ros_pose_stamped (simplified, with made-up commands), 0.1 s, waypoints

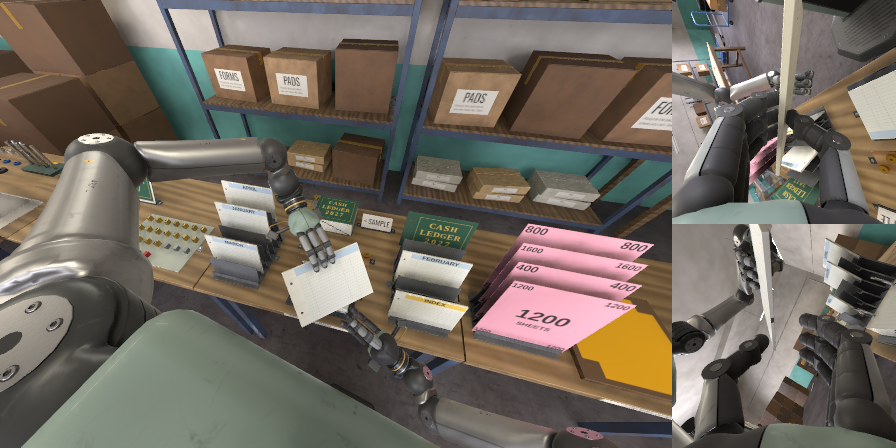R 332 81 191, 14 90 42, 42 33 -85, 35, tips 0 -27 145, 23 26 146, 0 26 147, -23 26 146. L 396 194 321, -44 -68 -59, 39 44 -81, 0, tips 0 9 143, 23 -9 146, 0 -9 146, -23 -9 146. Base. Camera 126 34 819, 60 27 -75, 41 -91 0
right_pose: {position: {x: 0.3316, y: 0.0806, z: 0.1911}, orientation: {x: -0.537, y: -0.059, z: -0.221, w: 0.812}}
right_gripper: {position: 0.0347}
right_thumb: {thumb_x: 0.0000, thumb_y: -0.0269, thumb_z: 0.1449}
right_index: {index_x: 0.0230, index_y: 0.0256, index_z: 0.1464}
right_middle: {middle_x: 0.0000, middle_y: 0.0255, middle_z: 0.1467}
right_ring: {ring_x: -0.0230, ring_y: 0.0257, ring_z: 0.1465}
left_pose: {position: {x: 0.3960, y: 0.1942, z: 0.3209}, orientation: {x: -0.291, y: -0.841, z: 0.442, w: 0.110}}
left_gripper: {position: 0.0000}
left_thumb: {thumb_x: 0.0000, thumb_y: 0.0089, thumb_z: 0.1434}
left_index: {index_x: 0.0230, index_y: -0.0086, index_z: 0.1461}
left_middle: {middle_x: 0.0000, middle_y: -0.0086, middle_z: 0.1465}
left_ring: {ring_x: -0.0230, ring_y: -0.0087, ring_z: 0.1462}
base: {forward: 0.0000, left: 0.0000, turn_left: 0.000}

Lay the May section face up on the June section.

right_pose: {position: {x: 0.3332, y: 0.0852, z: 0.1983}, orientation: {x: -0.539, y: -0.056, z: -0.218, w: 0.812}}
right_gripper: {position: 0.0353}
right_thumb: {thumb_x: 0.0000, thumb_y: -0.0266, thumb_z: 0.1452}
right_index: {index_x: 0.0230, index_y: 0.0255, index_z: 0.1464}
right_middle: {middle_x: 0.0000, middle_y: 0.0253, middle_z: 0.1467}
right_ring: {ring_x: -0.0230, ring_y: 0.0252, ring_z: 0.1466}
left_pose: {position: {x: 0.3961, y: 0.1945, z: 0.3210}, orientation: {x: -0.292, y: -0.843, z: 0.439, w: 0.105}}
left_thumb: {thumb_x: 0.0000, thumb_y: -0.0083, thumb_z: 0.1352}
left_index: {index_x: 0.0230, index_y: 0.0062, index_z: 0.1391}
left_middle: {middle_x: 0.0000, middle_y: 0.0071, middle_z: 0.1385}
left_ring: {ring_x: -0.0230, ring_y: 0.0060, ring_z: 0.1384}
base: {forward: 0.0004, left: 0.0002, turn_left: 0.000}
